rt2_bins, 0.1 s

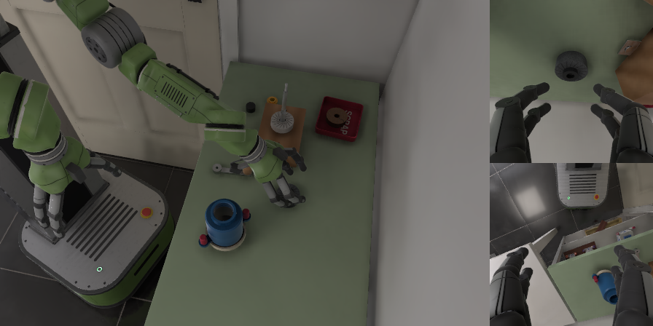R 373 -109 236, 0 0 -100, 0 100 0, 126, tips 18 -74 147, 18 74 147, -18 74 147, -18 -74 147. L 660 214 68, 55 27 -79, -44 90 0, 66, tips 19 41 147, 18 -42 147, -18 -41 147, -18 41 147. Base. Camera 824 -256 918, -29 45 -84, 85 53 0

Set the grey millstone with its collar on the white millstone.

0 128 128 128 128 128 128 0 128 128 128 128 128 128 128 128 128 128 128 128 128 128 124 128 128 128 121 128 128 128 128 128 128 128 128 128 128 128 128 128 128 128
